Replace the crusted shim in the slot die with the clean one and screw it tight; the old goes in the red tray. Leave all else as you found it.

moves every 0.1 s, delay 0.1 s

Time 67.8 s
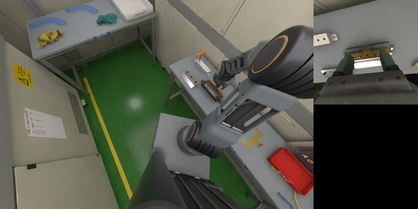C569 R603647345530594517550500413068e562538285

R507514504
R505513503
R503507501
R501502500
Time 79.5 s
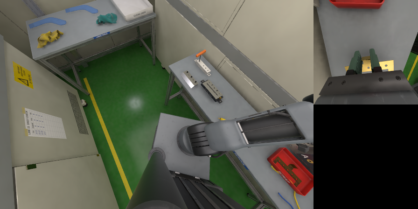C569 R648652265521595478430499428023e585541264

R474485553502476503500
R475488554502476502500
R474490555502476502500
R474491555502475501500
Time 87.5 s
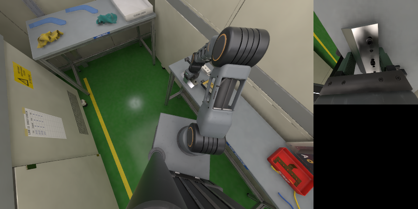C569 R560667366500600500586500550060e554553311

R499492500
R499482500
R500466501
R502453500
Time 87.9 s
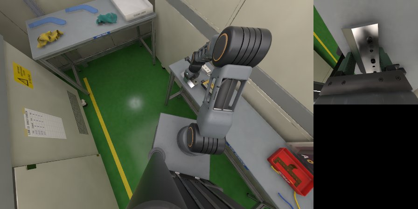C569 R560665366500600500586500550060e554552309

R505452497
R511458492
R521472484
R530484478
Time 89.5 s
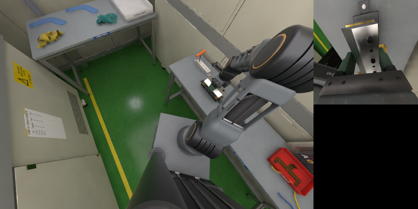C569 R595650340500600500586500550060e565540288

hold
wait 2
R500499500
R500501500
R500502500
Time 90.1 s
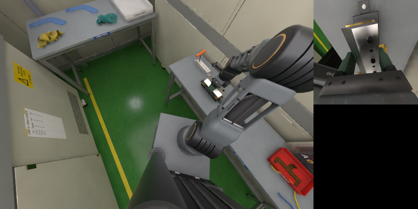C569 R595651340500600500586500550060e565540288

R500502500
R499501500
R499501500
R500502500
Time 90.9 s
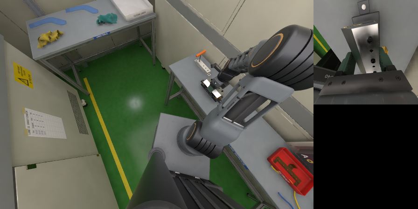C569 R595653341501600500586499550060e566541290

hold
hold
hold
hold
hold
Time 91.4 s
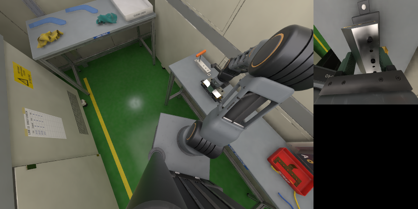C569 R594653340501600500586499550060e566541290

R500498499500500501500
R501499499
R501501499
R500502499
R500503500
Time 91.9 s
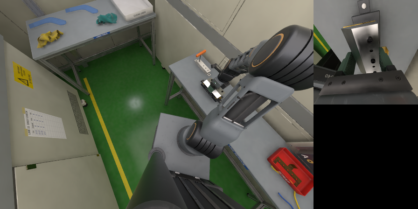C569 R595654340500600500586500550060e567541290

R500502500
R500500500
hold
hold
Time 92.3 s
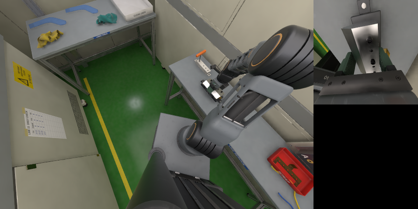C569 R595656340500600500586500550060e567542291

R500501500500500500510
R500501500500500500508
hold
hold
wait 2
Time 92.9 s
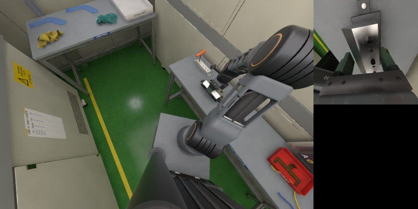C569 R595656340500600500586500550068e567542291

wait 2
R501489500
R502478501
R504477504
R506483507
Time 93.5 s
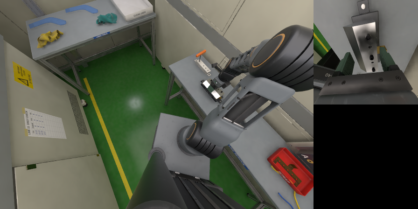C569 R595651340500600500586500550068e566540289

R505491505
hold
hold
R500500501
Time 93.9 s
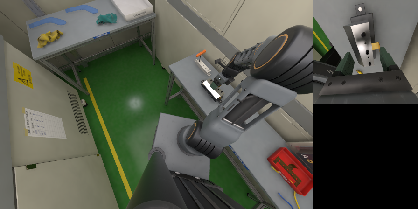C569 R597646342500600500586500550068e565540287

hold
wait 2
R507502490
R513503479
R517503474
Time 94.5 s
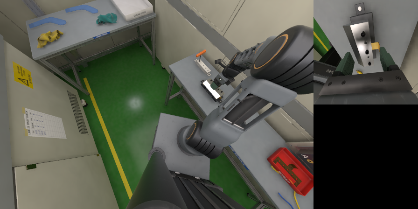C569 R598647340500600500586500550068e566540287

R517503474
R514503477
R511502482
R506501490
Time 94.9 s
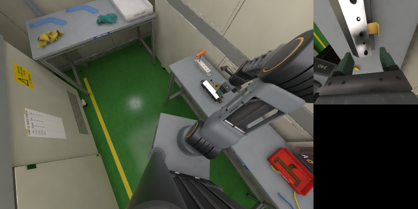C569 R605648330500600500586500550068e568538282

hold
hold
R500502500500500500460
R500505500500501500460
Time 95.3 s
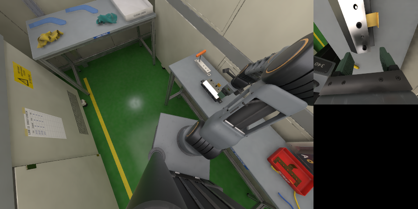C569 R607648327500600500586500550068e568538281

R500506500500501500460
R500506500
R500504500500500500460
R500503500500500500460
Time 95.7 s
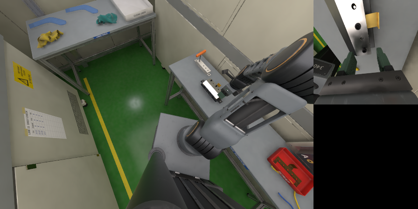C569 R607651327500600500587500550049e569539283

R503501502
R504500504
R499500510
R492500516
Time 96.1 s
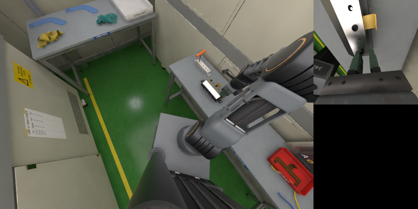C569 R607651328499600500587501550017e570540284

R491501522
R491500520
R490501512
R491500501
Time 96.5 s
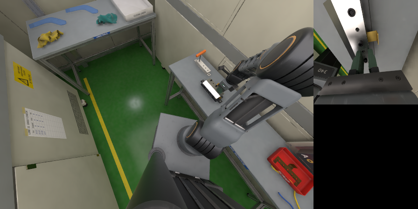C569 R603651335500600500587500550014e569541287

R497500489
R505501483
R508501479
R508500479
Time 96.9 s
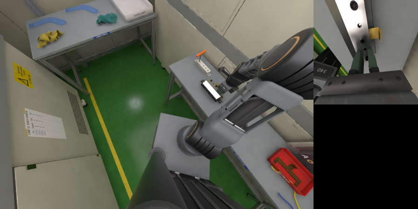C569 R603651331500600501587499550015e568539284

R509500488
R509500499
R503500511
R494500517
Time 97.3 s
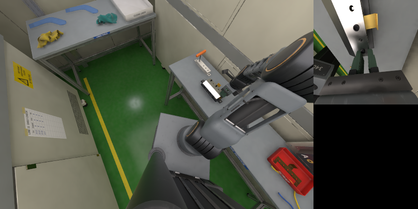C569 R607651328500600500587500550015e570539283

R491501522
R491500521
R490501512
R490501501
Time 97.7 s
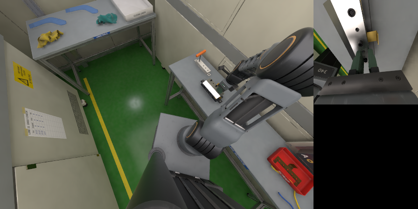C569 R603651335500600500587501550014e569541287

R497500490
R505500483
R508501478
R509500479
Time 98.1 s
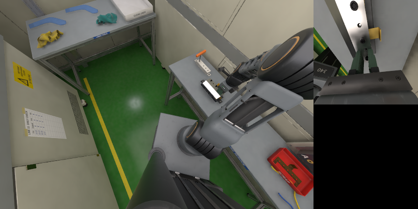C569 R603651331500600501587499550015e568539284

R509500488
R509500500
R503500511
R494501517
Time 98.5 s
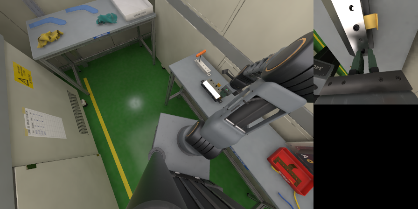C569 R607651328499600500587501550015e570539284

R491500522
R491500522
R490501512
R491501500
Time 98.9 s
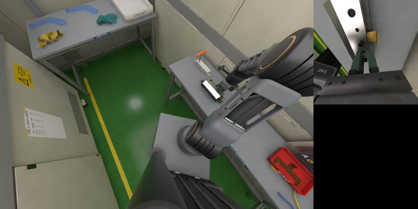C569 R603651335500600500587501550014e569541287

R497500489
R505500483
R508501478
R508500479
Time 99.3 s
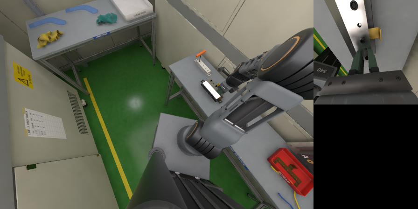C569 R604651331500600501587499550015e568539284

R509500489
R509500500
R503500511
R494500517
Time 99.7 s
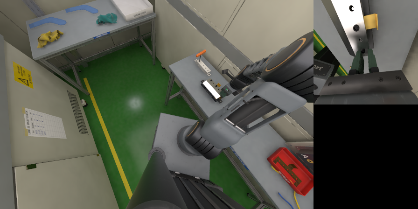C569 R607651328500600500587500550015e570539284

R491501522
R492501521
R496501515
hold
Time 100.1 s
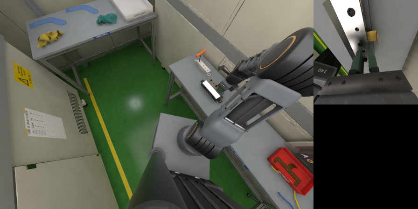C569 R603651335500600499587501550015e569541287

hold
hold
hold
hold
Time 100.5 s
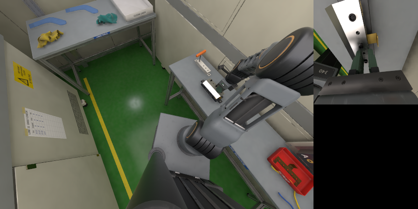C569 R603651336499600500587501549015e569541288

R497500500
R493500496
R497500488
R505500482
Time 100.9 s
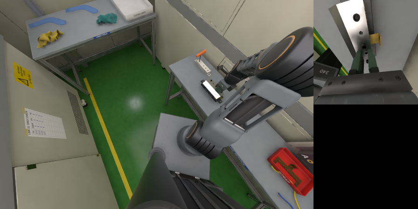C569 R602651335500600501587499550015e568540286

R508501478
R508500480
R509500489
R509501499
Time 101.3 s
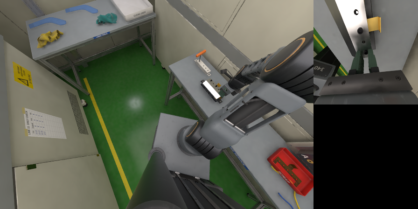C569 R606651327500600501587499550014e569539283

R503500511
R495500518
R491501522
R492501521
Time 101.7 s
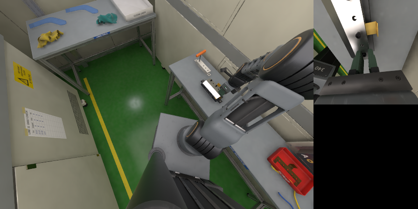C569 R605651332499600500587501550015e570540285

R495501515
hold
hold
hold
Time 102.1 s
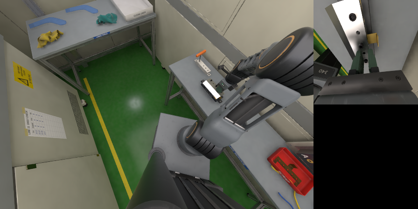C569 R603651336500600500587501549015e569541288

R497500507
R493500510
R496501508
R501500505
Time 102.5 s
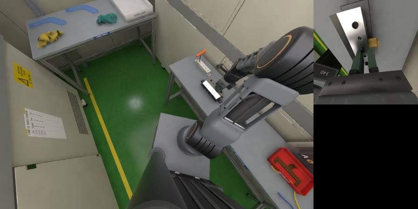C569 R601651338500600500587500550014e568541288

R499500511
R494500519
R491501524
R491501522
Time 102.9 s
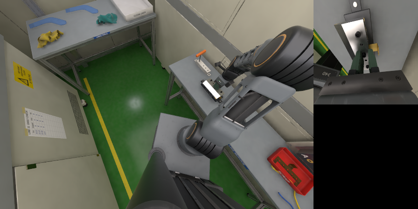C569 R599651343499600499587501550016e568542291

R490501512
R491501501
R498501489
R505500482
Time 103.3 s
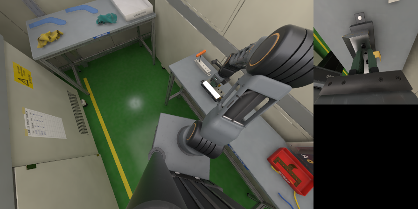C569 R595651345500600501587500550015e566542292

R508500478
R509500479
R510501489
R509500500
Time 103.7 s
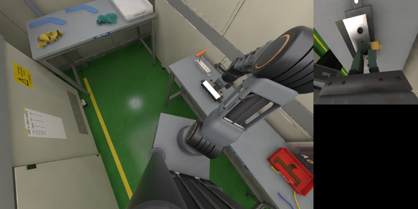C569 R599651338500600501587500550014e567541288

R503500510
R495500517
R492500522
R491501521
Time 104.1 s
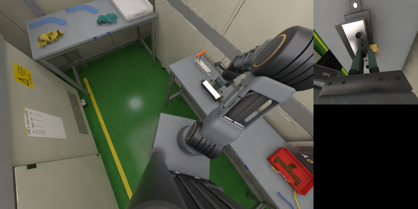C569 R599651343499600500587501550015e568542291

R490501512
R491501501
R497500490
R505500483
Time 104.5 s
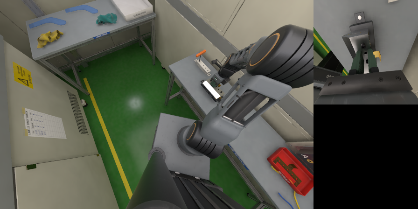C569 R595651345500600501587500550015e566542292

R508500478
R509500479
R510500488
R509500500
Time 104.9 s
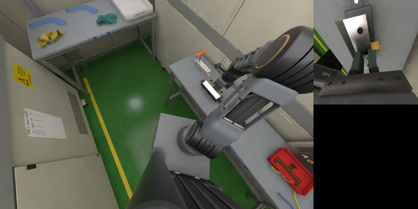C569 R599651338500600501587499550014e567541288

R503500511
R495500517
R492500521
R491501521
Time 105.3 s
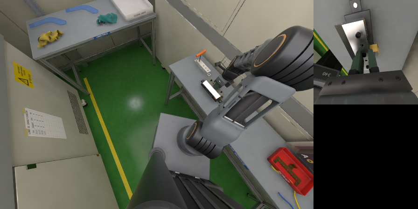C569 R599651343499600499587501550015e568542291

R490501512
R491501501
R497500490
R505500483
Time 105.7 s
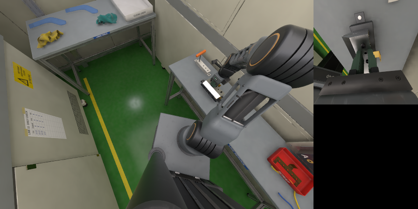C569 R595651345500600501587500550015e566542292

R509500478
R509500479
R510500489
R509500500
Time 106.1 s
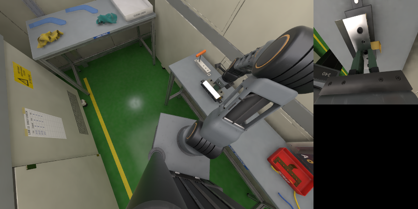C569 R599651338500600501587500550014e567541288

R503500511
R495500517
R492500522
R491501522
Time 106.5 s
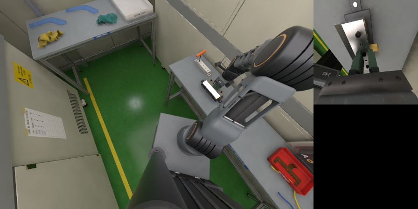C569 R599651342499600499587501550015e568542291

R491501512
R491501501
R497501489
R504500484
